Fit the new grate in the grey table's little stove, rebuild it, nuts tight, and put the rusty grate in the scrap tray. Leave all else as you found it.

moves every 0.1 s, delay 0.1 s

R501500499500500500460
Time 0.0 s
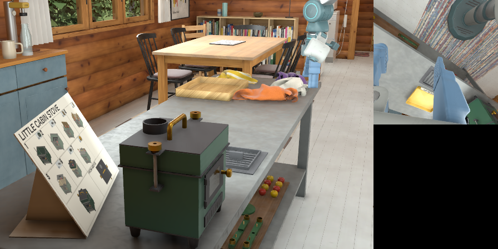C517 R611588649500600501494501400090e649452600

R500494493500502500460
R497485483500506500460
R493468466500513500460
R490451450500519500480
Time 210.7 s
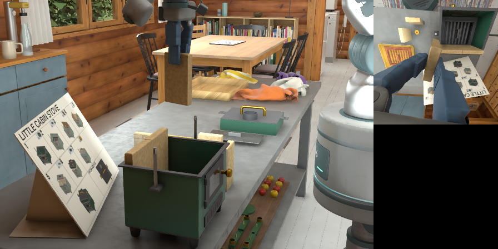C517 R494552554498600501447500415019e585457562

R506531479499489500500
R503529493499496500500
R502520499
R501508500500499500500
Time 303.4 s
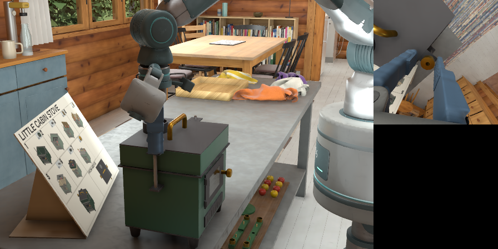C517 R484588485499600500519501402041e561484527

R509500507500440500500
R507500509500439499500
R505500510501439499500
R503501511501439500500
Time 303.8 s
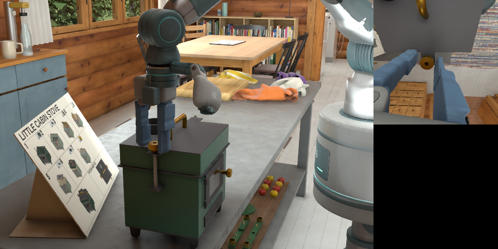C517 R488588487499600500586501449041e564481528

R502500511500440500500
R500500511500440500500
R497500510500439500500
R496501509501439500500
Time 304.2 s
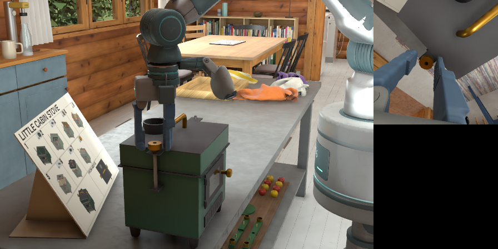C517 R488588491499600499595501531041e564480531

R494500507501439500500
R493500506501440501500
R492500504500440501500
R493500503500443501500
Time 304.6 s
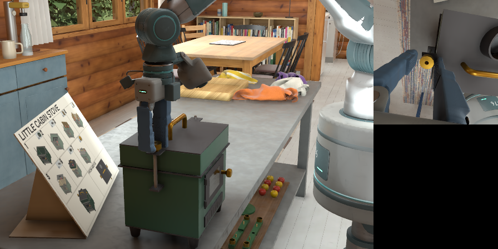C517 R485588494499600500539500592041e562481532

R495500499500463500500
R499500497500485500460
hold
hold
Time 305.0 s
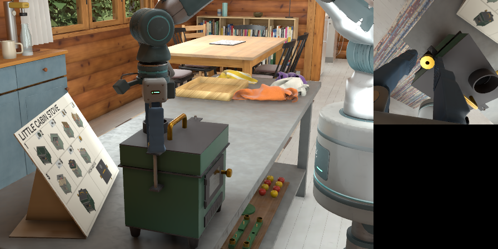C517 R483588493500600500485500599041e561483531

hold
R501500502500504501500
R504500502500524501500
R506500502500547500500
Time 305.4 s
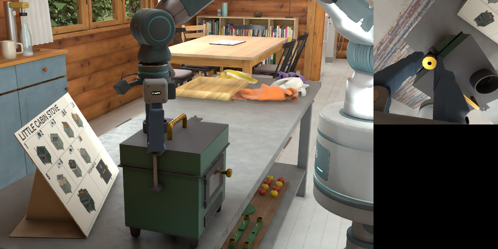C517 R483588493499600500487500599027e561482531

R508500500500560500500
R508500499499562500500
R507500498499562500500
R506500497499562499500
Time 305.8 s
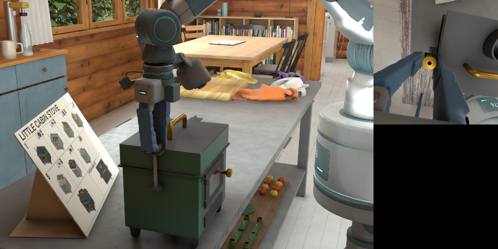C517 R485588492498600500556501583027e563481531

R505500497499562499500
R504500496499563500500
R502500496499563500500
R501500496499563500500
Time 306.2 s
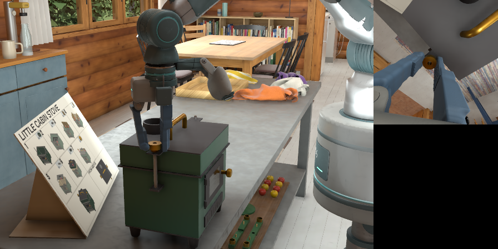C517 R487588489499600501599501512027e563481529

R500500497499562500500
R499500497499562500500
R498500498499563501500
R497500499499563501500
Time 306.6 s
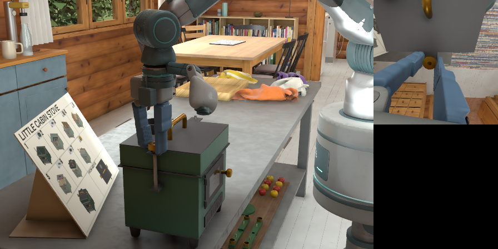C517 R486588487500600501574501432027e562483528

R496500501499563501500
R496500502499563501500
R496500503499563501500
R496500504499563500500
